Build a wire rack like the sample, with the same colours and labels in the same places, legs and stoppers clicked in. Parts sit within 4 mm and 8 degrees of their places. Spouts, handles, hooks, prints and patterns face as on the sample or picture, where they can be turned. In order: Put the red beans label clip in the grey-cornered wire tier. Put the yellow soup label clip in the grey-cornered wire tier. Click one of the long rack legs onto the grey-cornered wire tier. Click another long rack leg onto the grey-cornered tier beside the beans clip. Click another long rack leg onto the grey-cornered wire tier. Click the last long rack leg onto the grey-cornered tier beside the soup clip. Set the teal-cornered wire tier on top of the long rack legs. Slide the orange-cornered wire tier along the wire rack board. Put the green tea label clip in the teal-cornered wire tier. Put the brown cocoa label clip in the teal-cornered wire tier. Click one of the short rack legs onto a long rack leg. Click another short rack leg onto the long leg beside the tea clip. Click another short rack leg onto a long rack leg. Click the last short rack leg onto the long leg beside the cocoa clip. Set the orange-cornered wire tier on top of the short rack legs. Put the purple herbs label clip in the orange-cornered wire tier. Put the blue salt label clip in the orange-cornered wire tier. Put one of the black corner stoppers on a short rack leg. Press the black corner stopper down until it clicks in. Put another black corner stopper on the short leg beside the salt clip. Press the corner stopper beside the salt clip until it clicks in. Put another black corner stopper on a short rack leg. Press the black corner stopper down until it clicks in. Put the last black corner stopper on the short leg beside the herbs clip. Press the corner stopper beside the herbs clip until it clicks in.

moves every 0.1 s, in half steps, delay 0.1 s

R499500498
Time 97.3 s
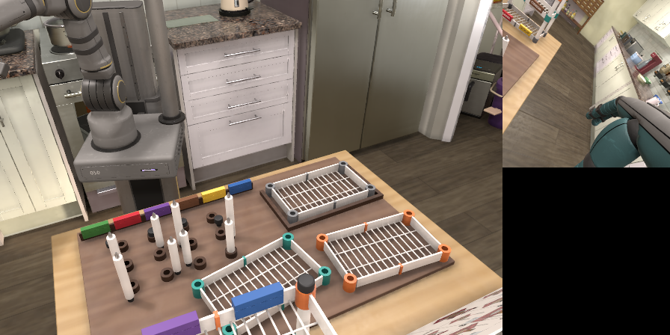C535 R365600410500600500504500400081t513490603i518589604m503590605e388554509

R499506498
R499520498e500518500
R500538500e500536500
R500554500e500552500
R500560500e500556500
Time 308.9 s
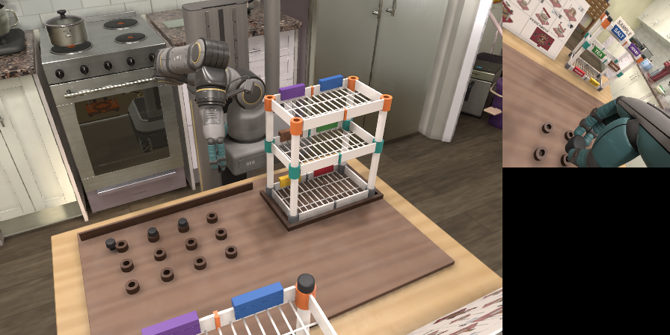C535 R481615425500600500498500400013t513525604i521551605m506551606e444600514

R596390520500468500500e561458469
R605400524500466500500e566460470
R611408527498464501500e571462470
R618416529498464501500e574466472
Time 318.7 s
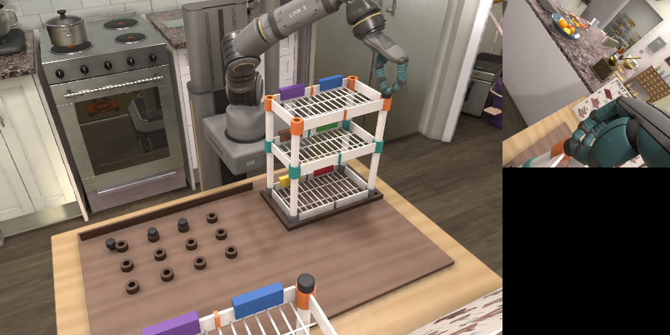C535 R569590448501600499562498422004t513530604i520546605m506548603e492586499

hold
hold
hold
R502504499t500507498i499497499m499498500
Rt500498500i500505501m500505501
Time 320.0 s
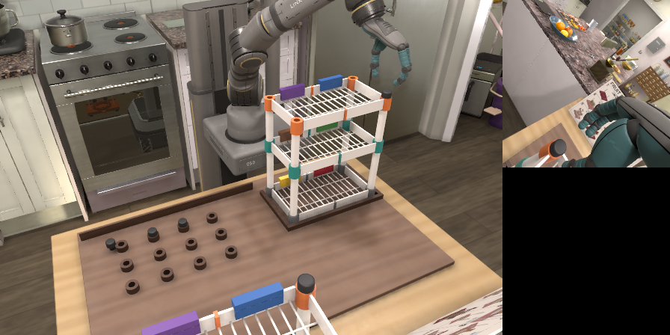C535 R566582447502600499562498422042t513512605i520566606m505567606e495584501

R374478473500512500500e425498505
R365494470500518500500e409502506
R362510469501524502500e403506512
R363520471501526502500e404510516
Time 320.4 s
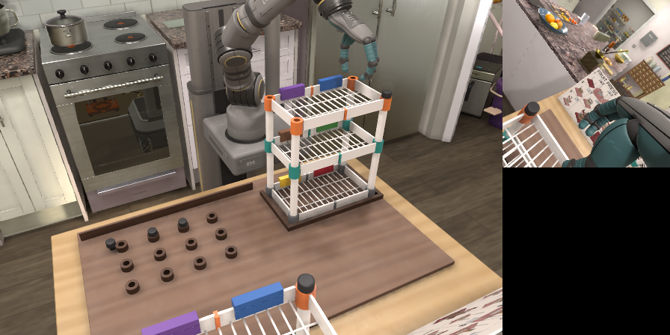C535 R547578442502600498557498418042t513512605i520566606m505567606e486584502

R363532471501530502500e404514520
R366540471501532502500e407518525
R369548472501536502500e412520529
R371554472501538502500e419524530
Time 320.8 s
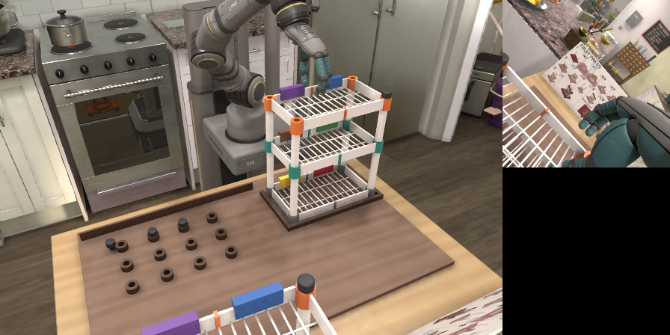C535 R522584437501600498540498408042t513512605i520566606m505567606e467586505

R374560473503540501500
R379566473500540500500
R382572475502540499500
R385580476501540502500e439528534
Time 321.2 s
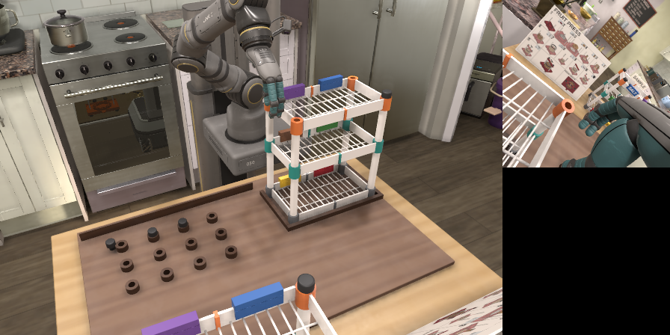C535 R505593433501600499521499402042t513512605i520566606m505567606e458589509

R388584476503540501500e445530533
R392588476501538502500e450532529
R396594478501538502500e454532529
R400598480501536502500
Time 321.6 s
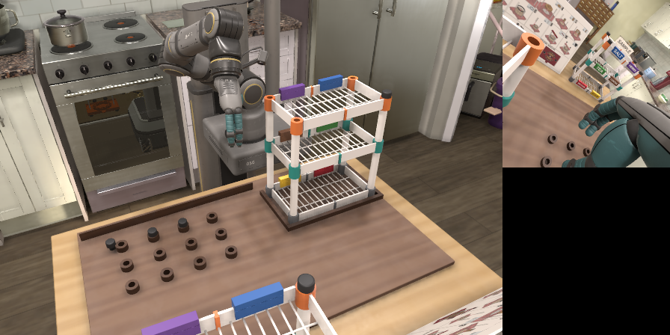C535 R484609428500600499497499400042t513512605i520566606m505567606e446595516

R403602481500532500500
R406604482500530500500
R411608483500526500500e467538519
R417612484502522499500e469542515
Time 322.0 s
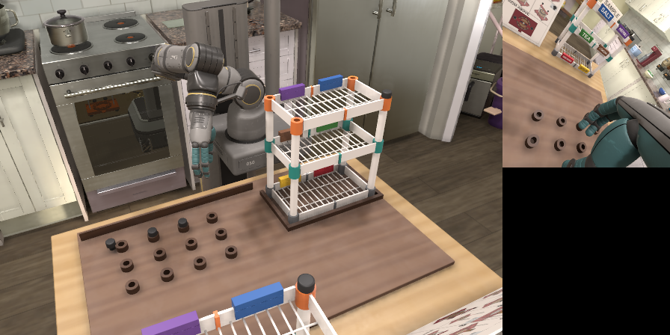C535 R471623425500600500481500402042t513512605i520566606m505567606e441599519

R425614486502516499500e470546512
R435610487500510500500e474544512
R452594492e479538508
R468574494
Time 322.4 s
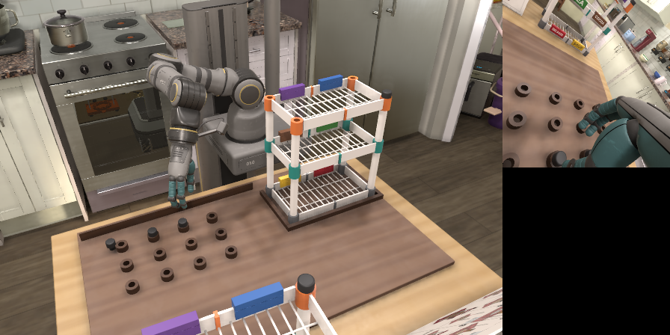C535 R458643423500600500472500404042t513512605i520566606m505567606e435608522

R486546497
hold
hold
R500500500
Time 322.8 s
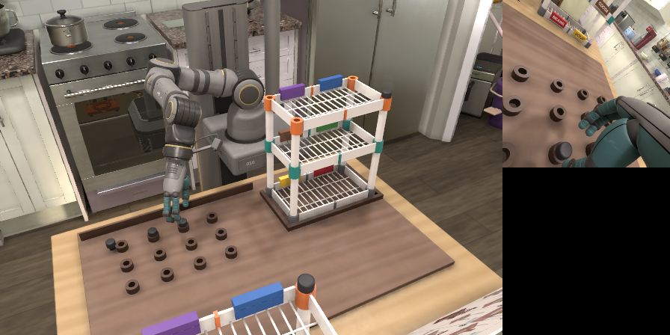C535 R456649422500600500472500404042t513512605i520566606m505567606e434610522

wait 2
R500514500t500505500i500494500m500494500
R501526497
R499538498t500505500i500494500m500494500
R501538497t500505500i500493500m500494500
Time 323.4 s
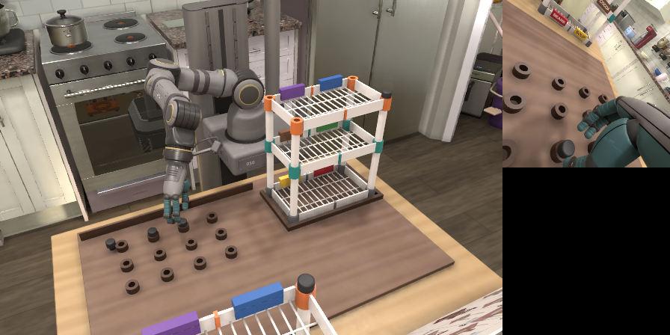C535 R455651422500600500472500404033t513516605i520561606m505562606e434610522

R502528499t500505500i500493500m500494500
R500518500t500505500i500493500m500494500
Rt500506500i500493500m500494500
R500504500t500505500i500493500m500494500
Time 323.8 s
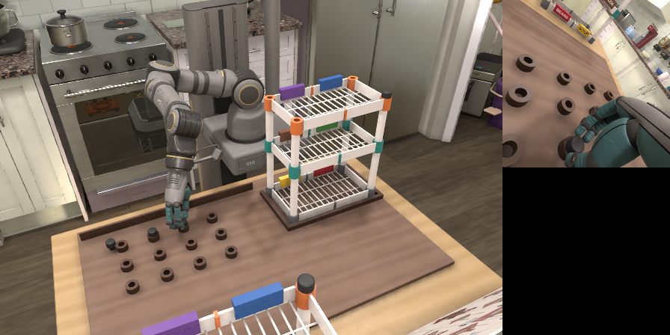C535 R455656422500600500472500404019t513522605i520553606m505554606e434612522

R502502499t500505499i500493499m500494499
Rt500501499i499498499m500494499
Rt500503499i499496499m500499499
Rt501509498i499494498m500498499
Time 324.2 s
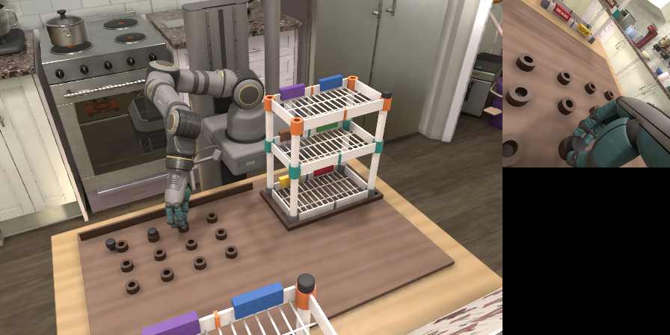C535 R455656422500600500472500404015t512523605i520550606m505549606e434612522

Rt502515497i498491498m500496498
Rt502514497
hold
Rm499495498
R500496500
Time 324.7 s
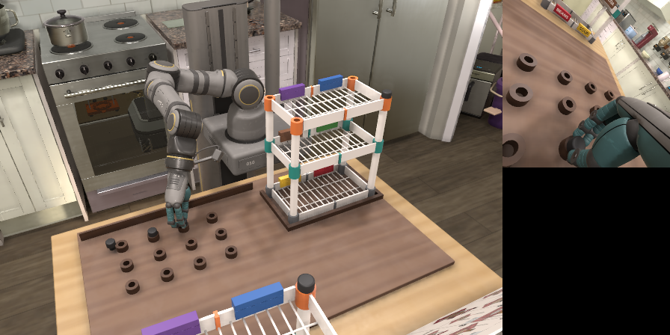C535 R456656422500600500472500404013t512524605i520550607m506550605e434612522

R500490500
R500474500e502496499
R502456499e503492498
R511432502e508480497
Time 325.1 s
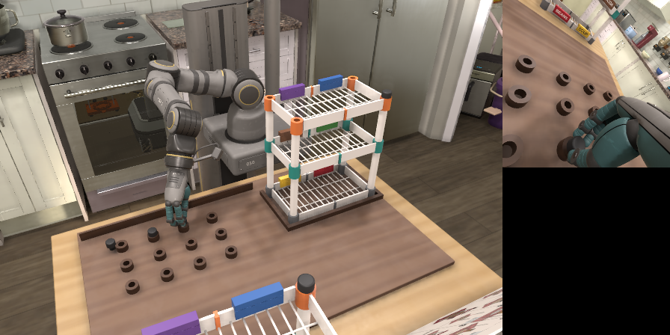C535 R456654422500600500472500404012t512525605i520550607m505550605e434611522

R527410509501500502500e515464498
R547390515501496502500e521454496
R563378522501490502500e524452497
R571374526500484500500e524454497
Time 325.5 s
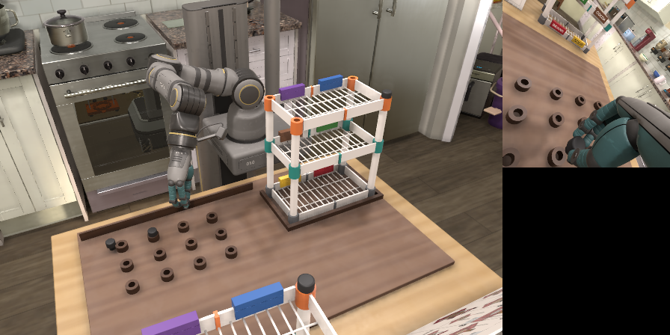C535 R460640424500600500473500404012t512525605i520550607m505550605e436607522

R578374529500478500500e526456496
R581376531500472500500t502514496i498490496e526460493
R584378532500468500500m500494498e529464489
R586382535502464499500t502515495e531466485
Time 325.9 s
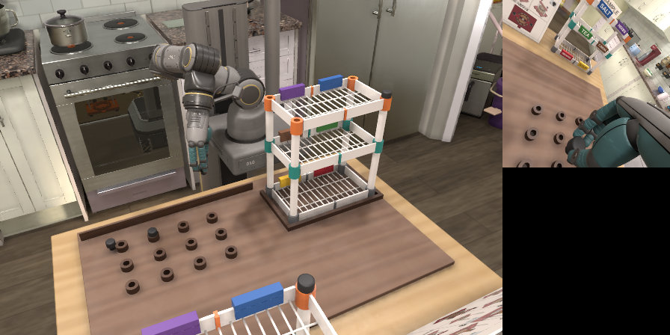C535 R474617430499600500487500401012t512524605i520549606m505549605e441598521

R590386538502460499500t502516495i498489496m500494497e533468481
R595392542502458499500e537468479
R602398545500456500500e538468478
R606404549500456500500e542468476
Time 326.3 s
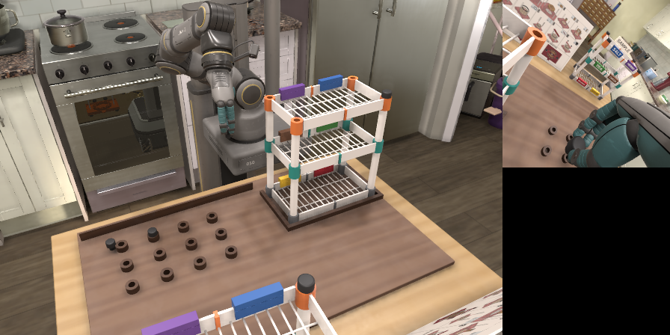C535 R486601435500600500507500400012t512525605i520549606m505549605e445594519

R611412553500454500500t502515496i498490497e546470476
R615424555500454500500t502512497i498492497m500496498e546472476
R620434559500456500500e549474476
R622446562500456500500
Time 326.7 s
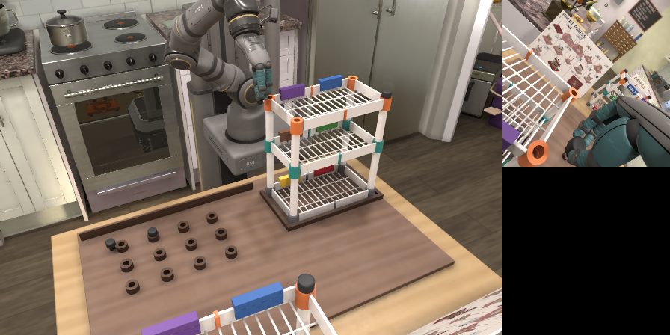C535 R504587444500600500532500405012t512524605i520549606m505549605e452589515

R627458566502458499500
R629468570502460499500
R632478570502464499500
R632488570502468499500e551480484
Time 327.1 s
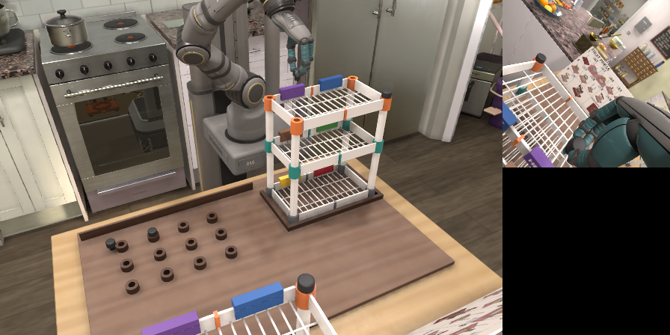C535 R527580457499600500555500416013t512524605i520549606m505550605e462584512

R632498570499472498500t502514496i499491497m500495498e554482485
R628510568499478498500t502515496i498490497e551484487
R619524564499486498500t503517494i498490496m500494497e545486493
R598536554502492499500
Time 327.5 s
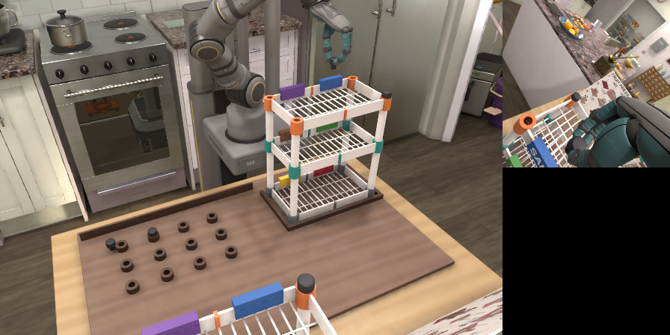C535 R548581468500600500566500425012t512525605i520549606m505550605e471581510

R566546537502496499500
R536542520t503516495
R514528508
Rt502511497i498492497m499495498
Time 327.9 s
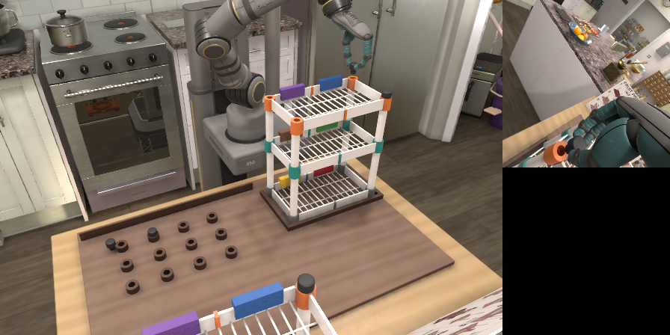C535 R557587474500600500567500426012t512525604i521549606m506550605e472581509

hold
hold
R499500498
hold
R499502498
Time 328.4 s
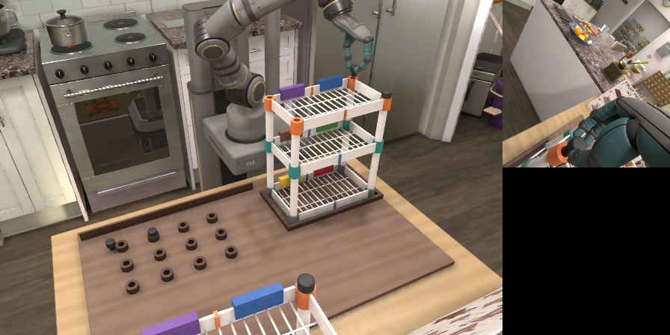C535 R557588474500600500567500426012t512524604i520549606m505549605e472581509

R497504499
R497506499
R497508499
R499508498
R500510500
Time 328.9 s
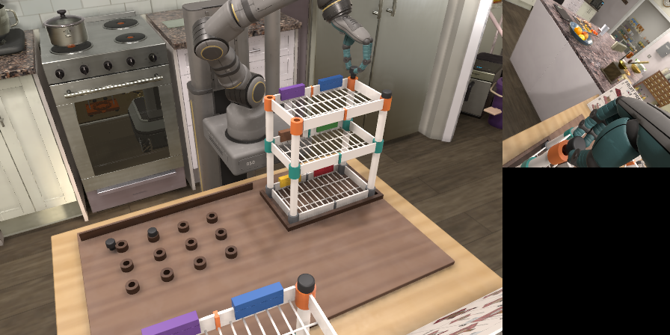C535 R557589474500600500567500426012t512524604i520549606m505549605e471581509

R500512500
R499514498
R499514498t502513497
R499514498
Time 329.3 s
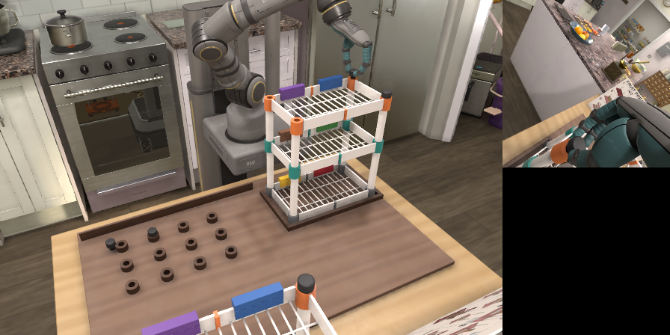C535 R557590474500600500567500426012t512524604i520549606m505549605e471582509

R499514498i498491497
R499514498
R499500498t503515495i498490497
Rt503516495m500495498
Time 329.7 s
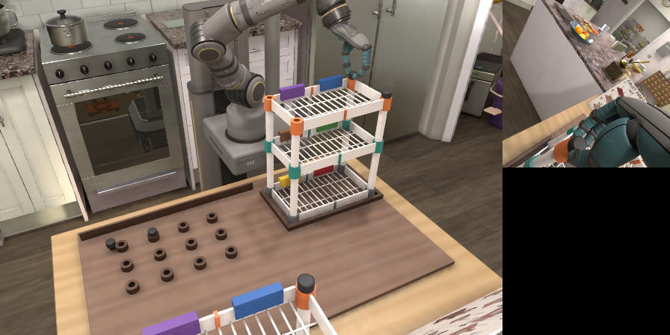C535 R557592474501600500567500426012t512524605i520549606m505549605e470582509

R501498497
hold
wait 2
Rt502513496i498492497m500496498
Rt501505499i499497499m500498499
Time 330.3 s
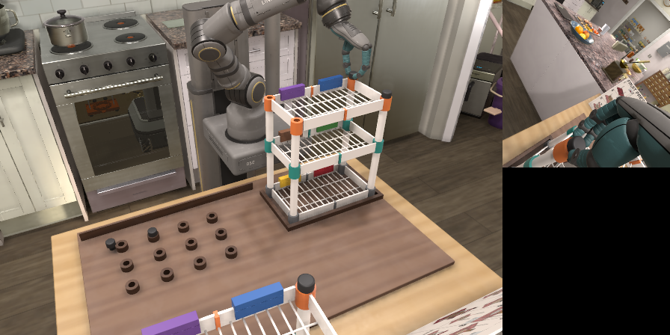C535 R557592474500600500567500426012t512525605i521549606m505549605e470582509

Rt500499500i500501500m500501500
Rt500499500i500501500
Rt500499500i500502500m500502500
Rt500498500i500502500m500503500
Rt500495500i500506500m500506500
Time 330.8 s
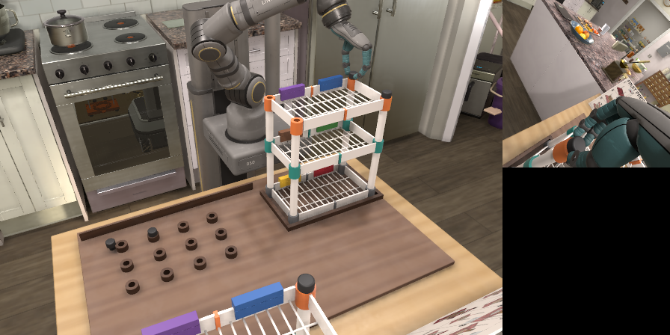C535 R557592474500600500567500426016t512522605i521551606m505551605e470582509

Rt501494499i499509499m500507500
Rt501497500i499507499
Rt500501500
Rt500502500i500501500
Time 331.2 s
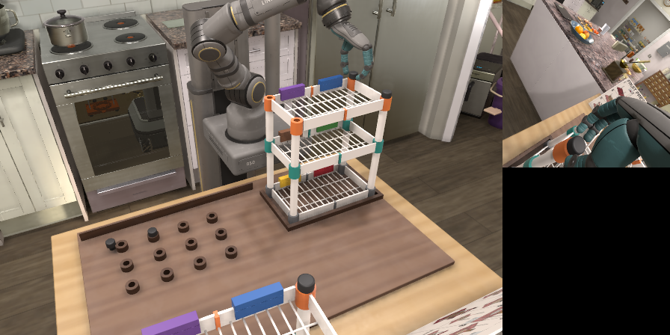C535 R557592474500600500567500426029t513517604i520559605m505558605e470582509

R497492499m501501500
R498484501i500499500
R497476502
R497474502
hold
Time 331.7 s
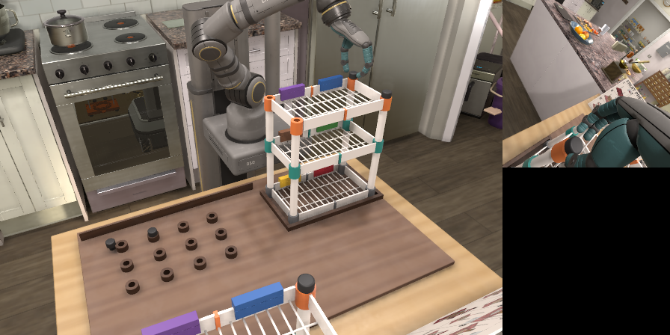C535 R556590474500600500567500426027t513519604i520559605m506559605e471581509

R497490499
hold
hold
hold
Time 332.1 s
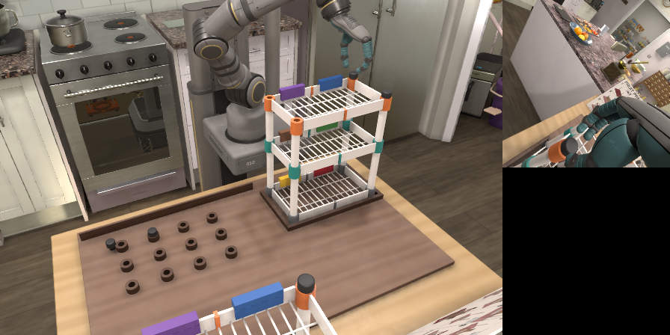C535 R556588474500600500567500426027t513519604i520559605m506559605e471581510

R500500500497500499500t500505500i500495500m500495500
hold
R502502499i500495500m500495500
Rt500504500i500495500m500495500
R501504497t500503500i500495500m500495500
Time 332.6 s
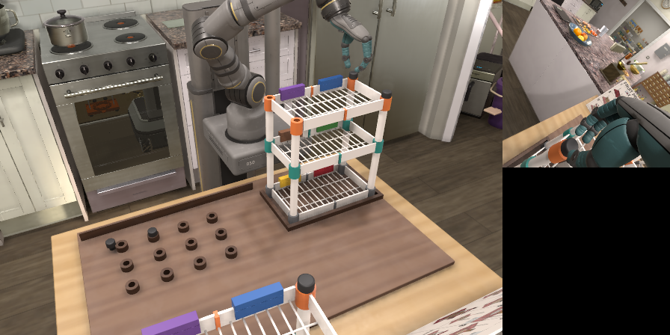C535 R556588474500600499567499426017t513524604i520554605m506554605e471581510

Rt500504500i500495500m500495500
R499506498t500504500i500495500m500495500
R499508498t500504500
R500512500t500504500
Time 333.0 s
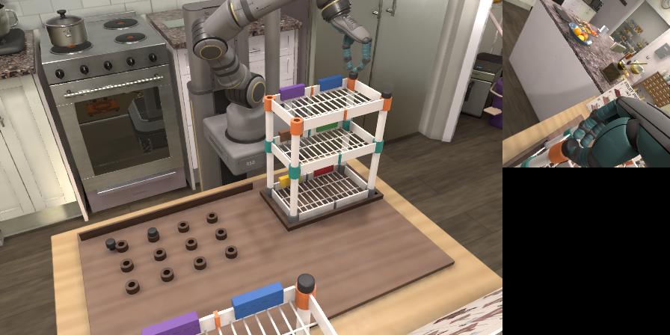C535 R556589474500600499567499426007t513528604i520548606m506548605e471581510

R500512500t500503499i500498499m500498499
R500516500t500506498i499496499m499497499
R500520500t501509497i499495498m499496499
R499522498i499494498
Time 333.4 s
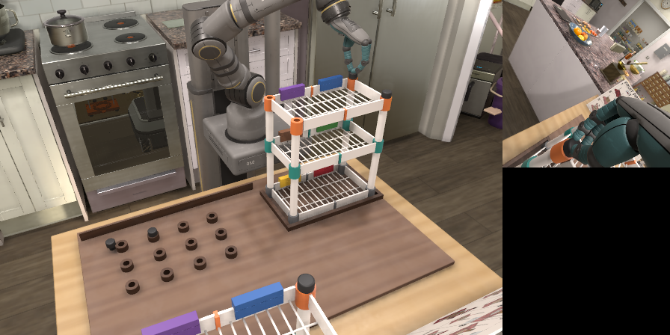C535 R556590474501600499567499426001t513531604i520547605m505544603e470581510

R501526497t501509497m500498500
R500530496
R500534496
R501538494
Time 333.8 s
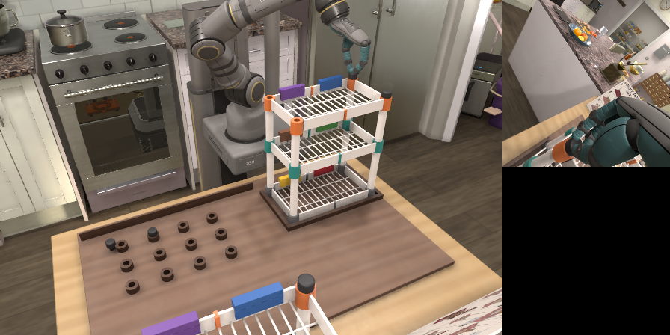C535 R556590475501600498567498426000t512533603i521547606m505541602e470581510

R500542496
R501502494501500502500
R504502495500500500500
hold
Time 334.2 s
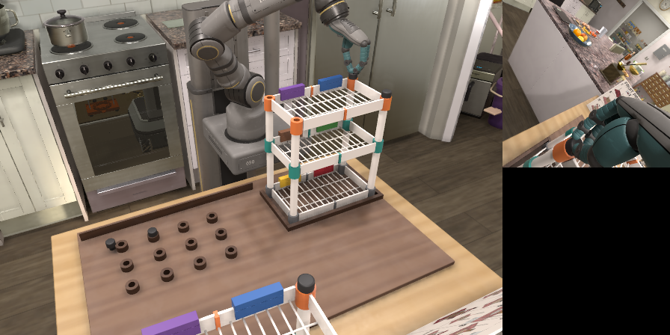C535 R556590474501600499567498426000t512532603i521546605m505540602e470581510

R501504497
hold
hold
R501504497t502506498i498496498m500503501
R501502497t501497500i500505500m501511503
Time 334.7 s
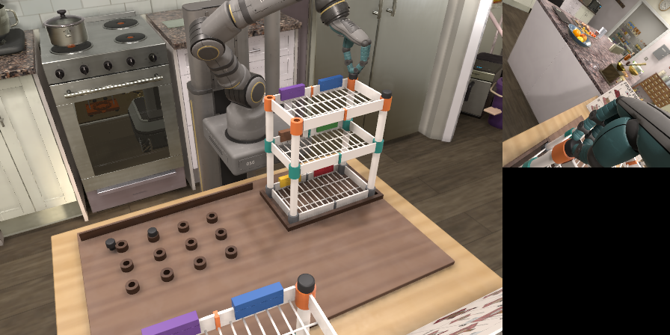C535 R556590474502600498567497426000t512532603i521546605m505541602e469581510

Rt501485501i500513500m501521503
R501498497t501481501i500515500m501523502
R501482497t500482501i500516500m500521502
R498462497t500490500m500511500
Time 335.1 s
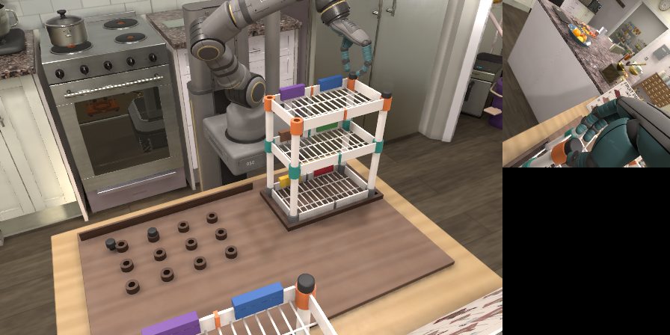C535 R557590474502600498567497426028t513519604i520559605m506560605e469581510

R480444491t500496500m500503500
R457440480
R423450464500504500500
R392466450500508500500
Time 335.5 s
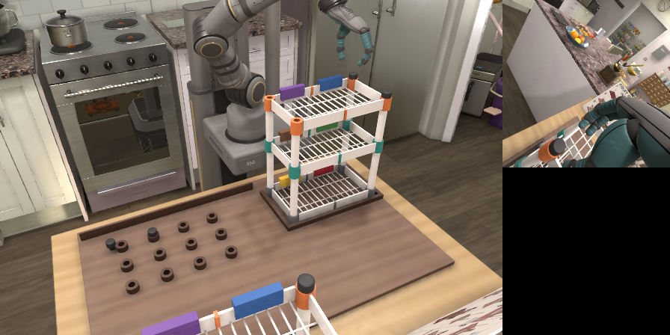C535 R551581472502600498567497426042t512512604i520566605m506566605e471580511

R374486443500514500500e443526503
R364502439501520502500e436530507
R363518437501526502500e434532511
R366530438501532502500e435532520
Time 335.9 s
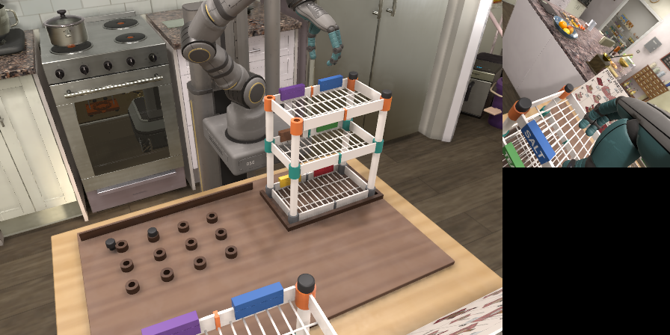C535 R531580462502600498559498420042t512512604i520566605m506566605e461584512

R369540439501536502500e437532523
R372546439501540502500e442532527
R374554440501542502500e447530529
R374560440501544502500e450530529
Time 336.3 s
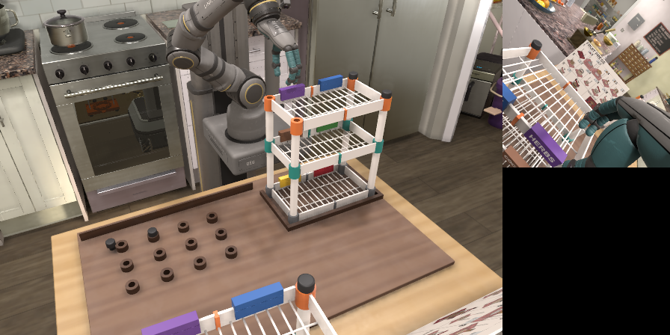C535 R512585453501600499544498410042t512512604i520566605m506566605e453588515

R377566440501544502500e454530529
R380568441501546502500e460528527
R383574442501546502500
R385578442501546502500
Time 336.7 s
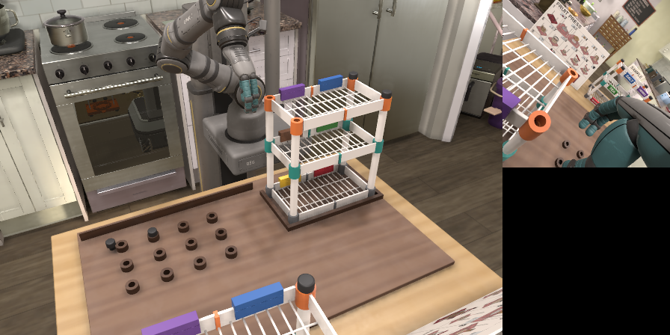C535 R490597442501600499517499401042t512512604i520566605m506566605e444594520

R387582441501546502500
R388584443500546500500e477524512
R391586444500544500500e480526506
R394590444500540500500e483530499
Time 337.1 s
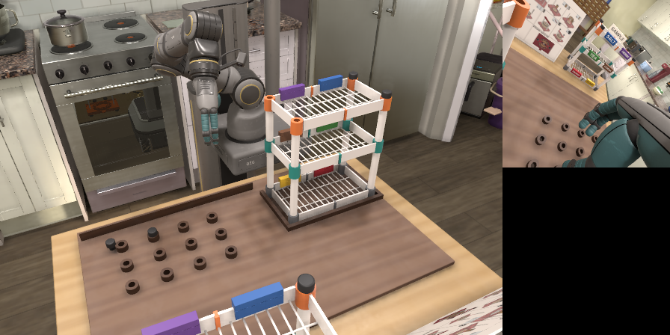C535 R474609434500600500495500400042t512512604i520566605m506566605e441597522

R396592445501538502500e486530492
R399596445501534502500
R400598447500530500500
R403602448500526500500
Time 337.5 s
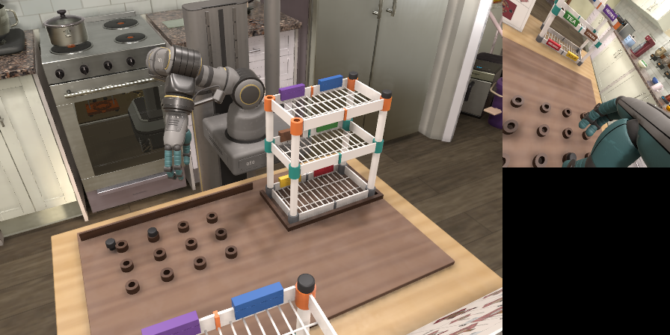C535 R455626424500600501472501404042t512512604i520566605m506566605e438603521

R410604451498520501500e488546481
R422606455e489550479
R444594467e489548486
R463576479e491536489
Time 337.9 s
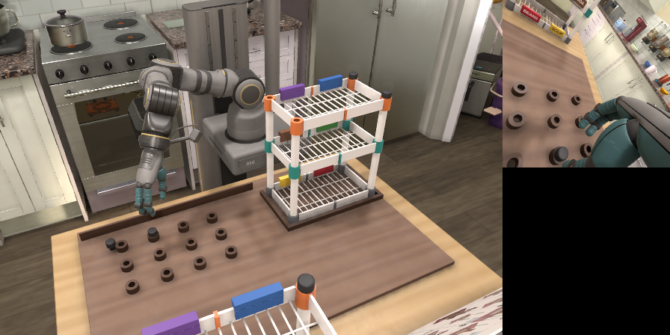C535 R442643416500600500464500407042t512512604i520566605m506566605e436611518

R482546490
R492524495
R499508498500502500500
hold
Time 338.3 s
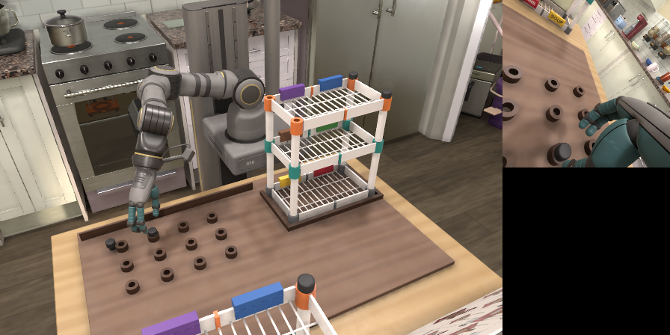C535 R439649415500600500464500407042t512512604i520566605m506566605e435613517

hold
R502498499
R503506501t500506500i500495500m500496500
R503518501
R502532503t500506500i500495500m500496500
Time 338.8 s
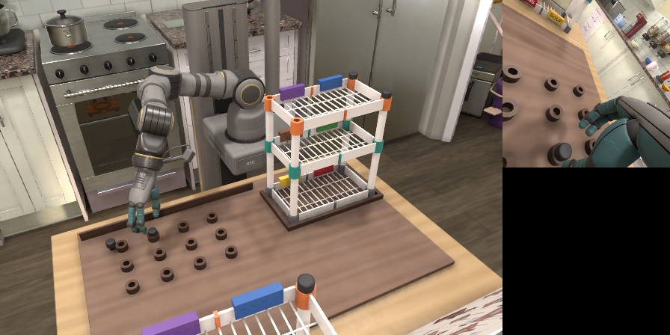C535 R440650415500600500463500407037t513514604i520564605m506564605e435613517

R501538502t500504500i500495500m500496500
R501532502t500504500i500495500m500496500
R502522499t500504500i500495500m500496500
Rt500504500i499495500m500496500
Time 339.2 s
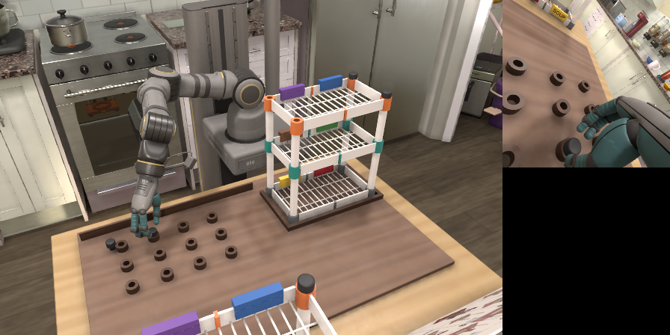C535 R440655415500600500463500407026t513520604i520558605m506560605e435615518

R500504500t500504500i500495500m500496500
R500502500t500504500i500495500m500496500
Rt500504500i500495500m500496500
Rt500504500i500495500m500496500
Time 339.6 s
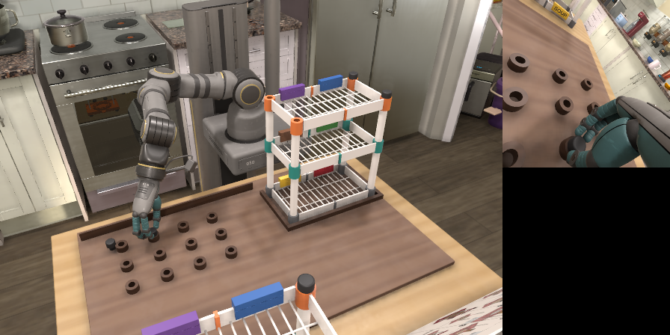C535 R440656415500600500463500407017t513524605i520553605m506555605e434615518

Rt500499500i499500500m500496501
Rm500495500
Rt501507498i499496499m500499499
Rt501514496i499493498m499498498
